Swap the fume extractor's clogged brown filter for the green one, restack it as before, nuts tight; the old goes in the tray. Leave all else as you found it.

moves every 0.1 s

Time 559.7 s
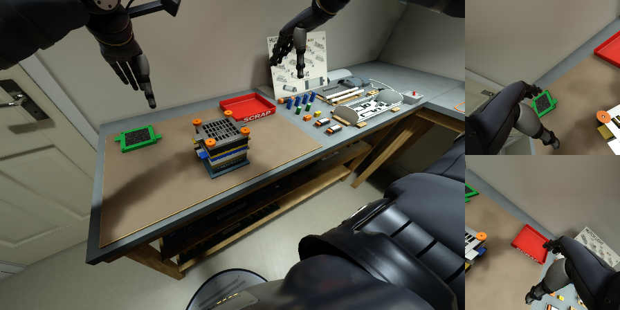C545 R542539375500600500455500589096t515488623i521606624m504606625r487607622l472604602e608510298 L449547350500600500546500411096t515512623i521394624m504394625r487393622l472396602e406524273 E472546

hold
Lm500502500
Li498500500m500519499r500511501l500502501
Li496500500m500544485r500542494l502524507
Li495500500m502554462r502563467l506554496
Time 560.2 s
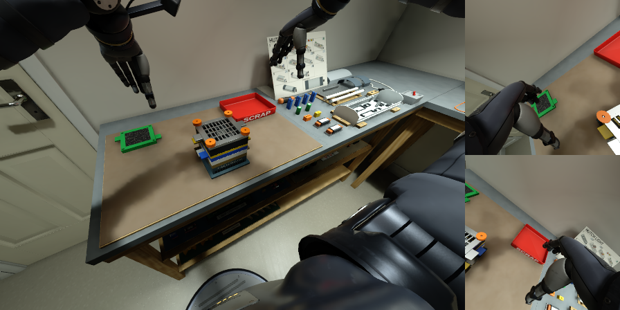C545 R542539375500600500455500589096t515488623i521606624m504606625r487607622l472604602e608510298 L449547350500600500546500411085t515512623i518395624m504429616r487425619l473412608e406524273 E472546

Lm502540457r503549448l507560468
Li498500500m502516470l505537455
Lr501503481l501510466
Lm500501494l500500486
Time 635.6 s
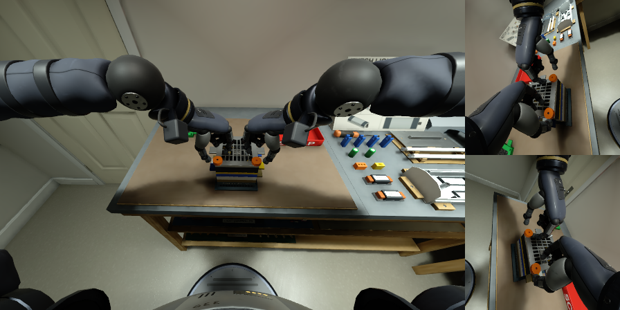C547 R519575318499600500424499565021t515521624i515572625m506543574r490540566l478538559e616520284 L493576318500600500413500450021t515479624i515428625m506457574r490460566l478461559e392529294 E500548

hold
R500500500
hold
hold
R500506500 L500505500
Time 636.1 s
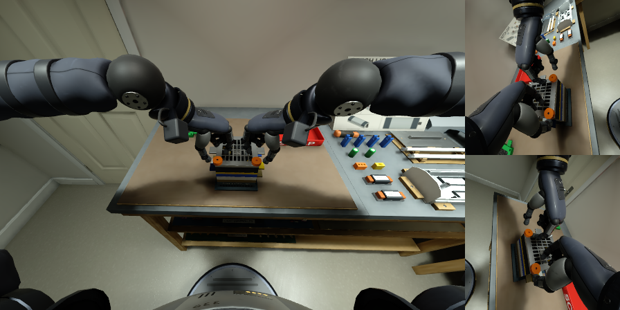C547 R519575318499600500424500565021t515521624i515572625m506543574r490540566l478538559e616520284 L493576319500600500413500450021t515479624i515428625m506457574r490460566l478461559e392529294 E500548

R500511500 L499510500
R500513500 L499512500
R500511500 L500510501
R500506500 L500506500
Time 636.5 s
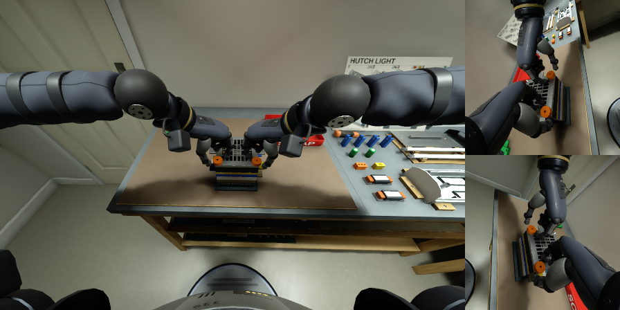C547 R519581318499600500424500565021t515521624i515572625m506543574r490540566l478538559e616522285 L493580319500600500413500450021t515479624i515428625m506457574r490460566l478461559e392531295 E500548

hold
hold
R500500499t500504500i500496500 Lt500497500i500504500
Rt500512500i501489500 Lt500489500i500511500
Rt500504500i500497500 Lt500497500i500503500
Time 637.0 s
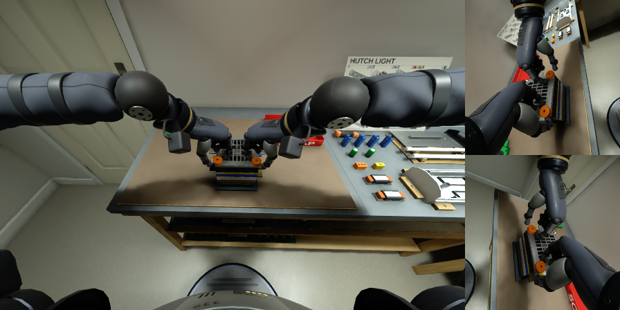C547 R519581318499600500424500565015t515526624i515568625m506543574r490540566l478538559e616522286 L492581319500600500413500450016t515475624i515432625m506457574r490460566l478461559e391532295 E500548

Rt500501500i500498500 Lt500499500i500502500
Rt500501500i500498500 Lt500499500i500503500
Rt500508498i500492498m500500499r500500499l501501499 Lt501493498i501509498m500500498r500500499l501499499
Rt501513497i501487497m500500497r500500497l501501498 Lt501488497i502513496m500500497r500500497l501499497
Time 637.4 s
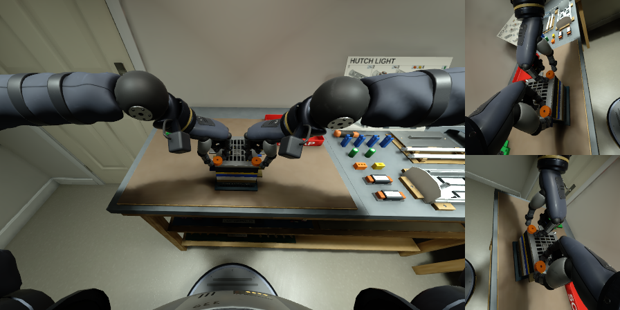C547 R519581318499600500424500565011t515528624i515565625m506543574r490540566l479539559e616522286 L492581319500600500413500450011t515472624i516436626m506457574r490460566l478461559e391532295 E500548

Rt501515496i502486496l501501497 Lt501487497i502514496m500500497
Rt501514496m500500497r500500497 Lm500500497r500500497l501500497
Rt501515496m500500497r500500497l500500498 Lm500500497r500500497l501499498
Rm500500497r500500497l500500498 Lm500500497l501499498
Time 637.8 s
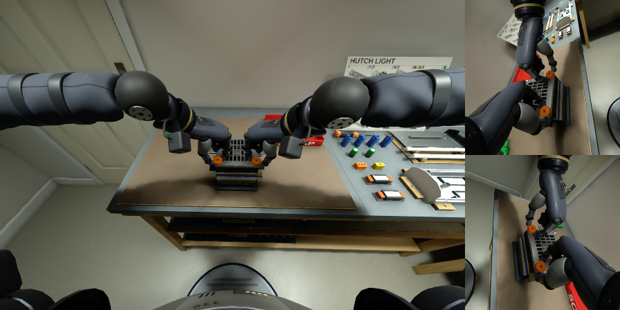C547 R519581318499600500424500565009t515529624i516564625m506543570r490540562l479540556e616522286 L493581319500600500413500450009t515471624i516437625m506456570r490460562l479460555e391532295 E500548

Rt501514496m500500497r500500497l500500498 Lm500500497r500500497l500500498
hold
R500500500500498500500m500500497r500501497l500501498 L500500500500497500500m500500497r500499497l500500498
R500500500500484500500 L500500500500484500500
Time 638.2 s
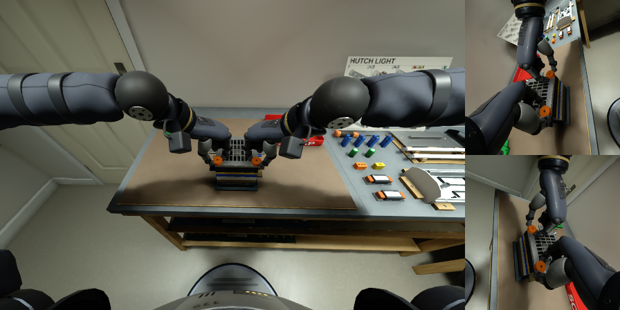C547 R519581318499600500423500564009t515529624i516564625m506543567r490540559l479540554e616522286 L493581319500600500414500450010t515471624i516437625m506456567r490460559l479460553e392531295 E500548

R500499501500469500500m500500497l500501498e508523505 L500500500500469501500m500500497r500499498
R500499501500461500500e505539514 L500500500500461501500r500499498l500499499e520481509
R500500500501456500500t500512497i502488497m500501498r500501499l500501499e497548522 L500500500500456500500
R500500500501453500500t499507498i501493498l500501499 L500500500500453500500m500499499r500499499l500499499
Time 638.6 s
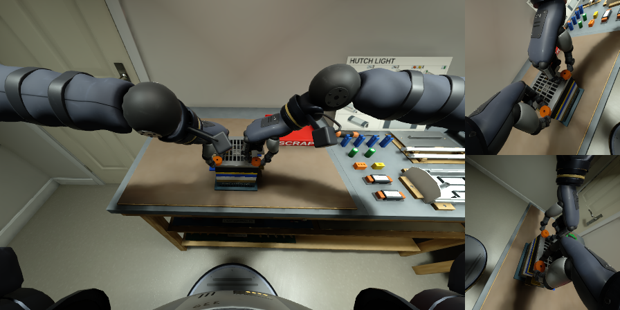C547 R519581318500600500401500514009t517529624i516564625m506544563r490541557l478541552e617538291 L492581319500600499454499411009t514471624i516437625m507456564r490458556l478459551e400524298 E500548

R500500500500450500500t498507498m500501500r499502499 L500500500500450500500
R499500500500448500500t498508498i501492498 L500500500500448500500
R499500500500447500500t498510497i501490497e465510529 L500500500500447500500e555478512
R499500500500447500500t499512497i502489497 L500500499500447501500t503487497r499499500e554477505
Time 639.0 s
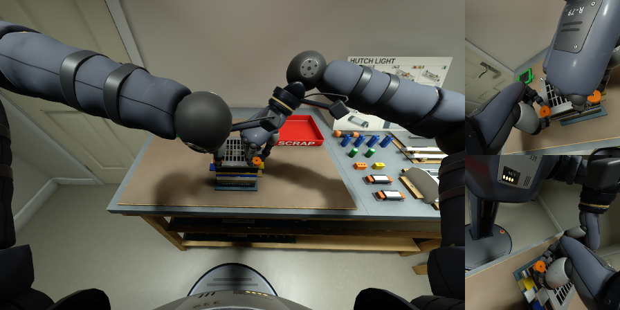C547 R519581318500600499419499441010t516529624i515564625m506545563r490543556l478542551e606546303 L492581319501600500528500404010t514471624i516437625m507455563r490458556l478459551e421514304 E500548

R499500500501447500500t499513496i502488496e458499525 L500500499500448501500e553471495
R498500500501452500500t499510498i501491498e461495520 L500500499500453500500t502491497i501509497e543478493
R498500500501472499500t500503499i500498499 L501499499500471500500t500497499i500503499r501500500
Rt500499500i500501500 L500499500499490500500t500501500i500499500r501501500
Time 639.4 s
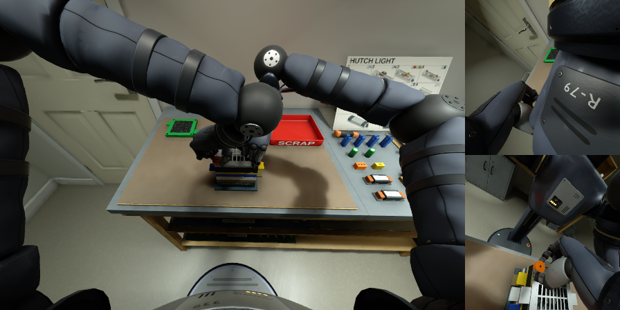C547 R519581318499600499471499404011t517528624i515563625m506545563r490543556l478542551e592545311 L492581319500600501580501440010t514471624i516436625m507455563r490457556l478459551e438505303 E500548

R499500500501499499500t499498500i500503500 L500500500t500503500i500499500
Rt499497500i500504500 Lt500504500i500497500
Rt499496500i500505500 Lt500504500i500495500m500500501
R500500500500500499500t499495500i500505500m500499505r500500503l500500503 Lt501505500i500493500m500501505r500502503l501502503
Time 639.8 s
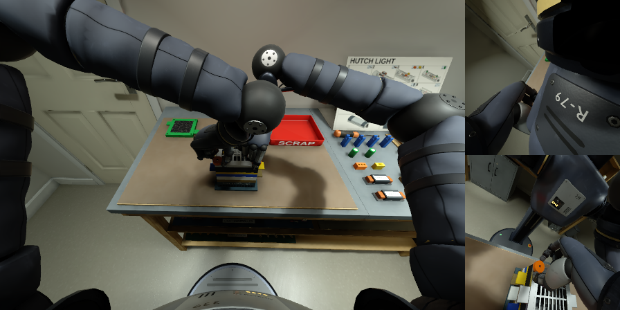C547 R519581318500600500472500404016t517525624i515568625m506545563r490543556l478542551e592545311 L493581319500600500581500441017t514475624i516432626m507455563r491458556l478459551e439505303 E500548

Rt499496500i500504500m500500506r500499504l500499504 Li500495500m500500506r500501506l500502505
Rt499498500m500500506r500498507l501498506 Lm500500506l500501504
Rm500500506l501498503 Lm500500506r499500503l500500502
R500500500500505500500t499500500m500499504r500500503 L500499500500505500500m500501505r499500502l500500503
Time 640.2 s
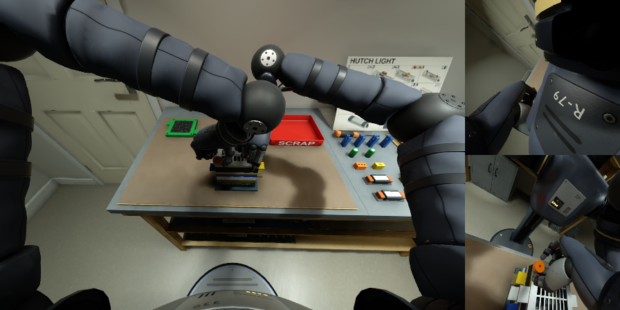C547 R519581318500600499472500404022t516521624i515572625m506544571r490541563l478540557e591545311 L493581319500600500581500441022t515479624i516427626m507456571r490459562l478460555e439505303 E500548

R500500500500525500500m500499503r500500502l500500502 L500500500500525500500r500500502
R501500499500545500500m500500502r500500502e537495480 L500500500500545500500r500500502
R501499499500554500500 L500500499500553499500r500500502l501500502e453507493
R500499499501555500500r500499501l501500501 L500499498500554499500r500500502
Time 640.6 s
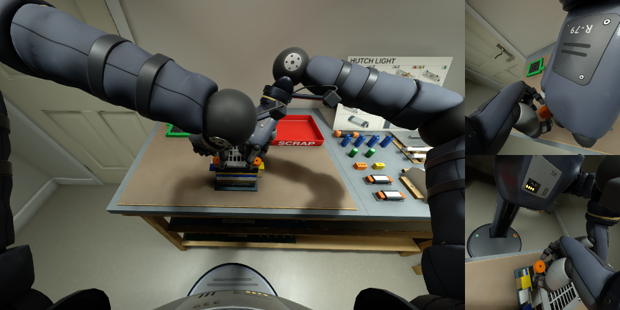C547 R519581318501600499425500434021t515521624i515572625m506543574r490541565l478540558e604543304 L493581319500600500536500407022t515479624i516427626m507457574r490459564l478461558e425507301 E500548

R500499500501555501500 L499499499500555500500
R500499500500553501500l501499501e531484470 L499500500500553500500e444527488
R500500500500548501500e521476473 L499500500500549500500
R500500499500544501500 L499500500500544499500
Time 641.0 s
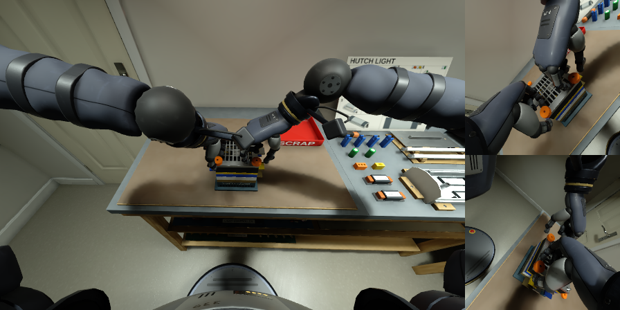C547 R519581318500600500400500507021t515521624i515572625m506543574r490540566l479539560e617536291 L493580319499600500459500409022t515479624i516427626m507457574r490459566l479461559e402518297 E500548

R500499499500542501500e504474484 L500500500500542499500
R500499500500541500500 L500501501500541499500
R500500500500541500500 L500500501500540500500
R499500500500542500500 L500500501500541500500e492532506
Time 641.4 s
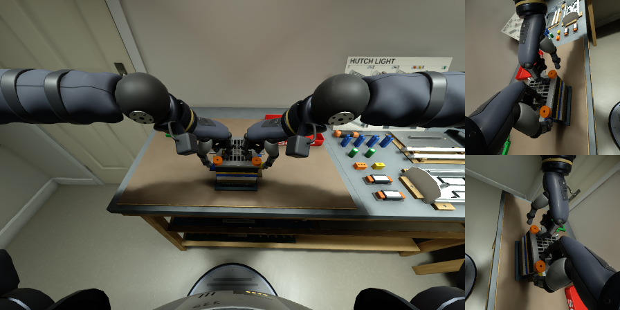C547 R519581318500600500423500564021t515521624i515572625m506543574r490540566l479539560e617525287 L493581319500600500413500450022t515479624i516427626m507457574r490459566l479461559e392529294 E500548

R499500500500542500500e479487515 L500500501500542500500e498545515
R499500501500544501500e472491522 L499501501499543500500e507548519
R499500501500548501500 L499501501499547500500
R500500500499551500500 L500500500500551500500
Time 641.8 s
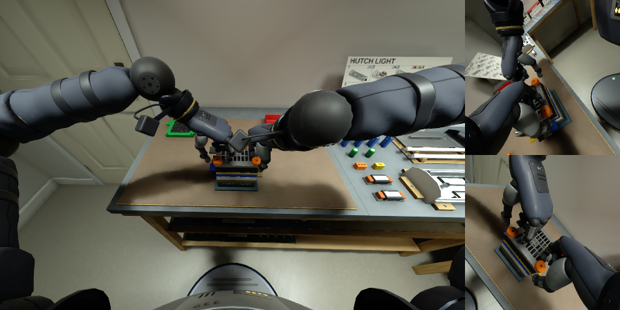C547 R519581318499600500480500598021t515521624i515572625m506543574r490540566l479539560e604518294 L492581319500600499401500514022t515479624i516427626m507457574r490459566l479461559e395546302 E500548

R499500499499553500500e442469516 L500500499501554500500
R499500499500554499500t500505500i500496500e440470511 L501500499500555500500t500496501i499505500
R500500500500555499500t500511500i500489500 L501500500500555500500t500489501i500512500
R500500500499550500500i500489500e454485504 L501500501500549500500t500494500i500507500
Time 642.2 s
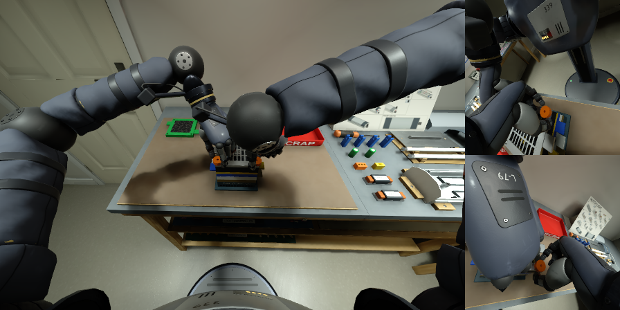C547 R519580318500600501557499582015t515526625i515568625m506543574r490540566l479539560e581508301 L493580319500600500443500582015t515475625i515432626m507457574r490459566l479461559e412552312 E500548

R500500499499530500500t500504499i500497499 L501500501500529500500t500494498i500507498m500500499
R500500498t501506498i501494498m500500497r500501498l500500498 L500500499501510500500t500490497i501511497m500500497r500500497l500500498
Rt502512496i502489496r500500497l501500497
Rt501511497m500500497r500500497 Lt500494499i501506499m500500497r500500497l501500497
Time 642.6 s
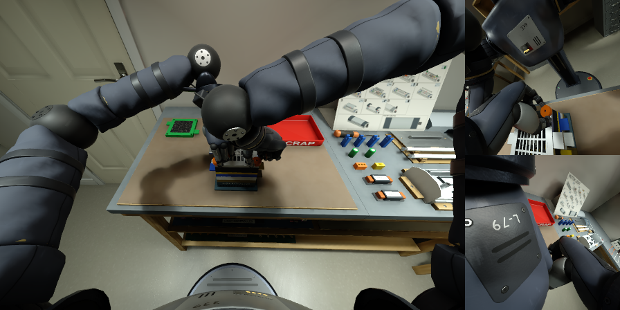C547 R519581318500600501577500564009t516531624i516566625m506544572r490540564l479539558e573505301 L493581319501600500467500594010t515472624i515436625m507457572r490459564l479461558e418552315 E500548

R499500499500495500500t500512496i501487496m500500497r500500497l501501497 L499500500500494501500t501493498i501507498m500500497r500500497
R499499500500475500500t500512497m500500497r500500497 L499500500500474501500t501494499i501506498m500500497l501499498e478496491
R500499500500455500500t500511497m500500497r500500497l500500498e538506492 L499500499500455500500i501507498m500500497r500500497l500500498
R500499499500447500500m500500497r500500497l500500498 L499500499501447500500t502492498i501508498m500500497l500500498
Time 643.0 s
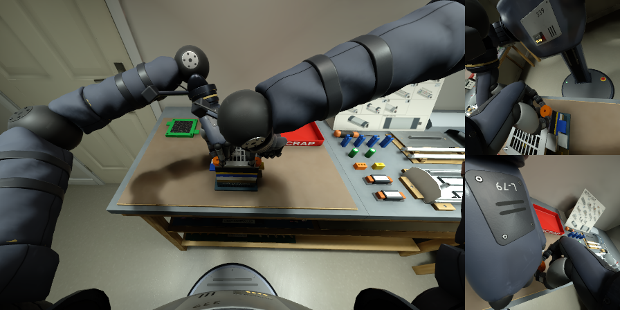C547 R519581318500600500549500587009t515531624i515565625m506544568r490540561l479540555e582506299 L493581319500600500435500576011t514472624i515436625m507456568r490459561l479460555e410551311 E500548

R500499499500446500500 L500500500500445500500t503490498i502510498m500500497r500499497l500500498
R500499500500447500500m500500497r500501497l500501498e557526484 L500500500500446499500t503489497i502511497m500500497l500499498e463486474
R500499500501448500500 L500500500500447499500t503487496i502513496r500499498l500499498
R500499500501451500500 L500499500501451499500t503486496m500499498r499499498e480473479
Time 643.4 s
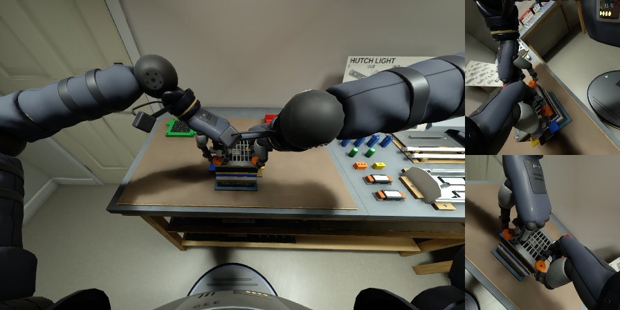C547 R519581318500600500471500596009t515531624i515565625m506544565r490541557l478540552e606517293 L492580319499600500400499505009t514471624i516437625m507456564r490459558l479459552e394545301 E500548

R500499500500455500500m500501498r500501499l500501499 L500500500500455499500l500499499
R500499500500457500500 L500500499500457500500r500499499l500499499
R500499500500458501500e517521492 L500499499500458500500
R500499500500459501500t502513496i502488497r500501499 L500500500500459500500
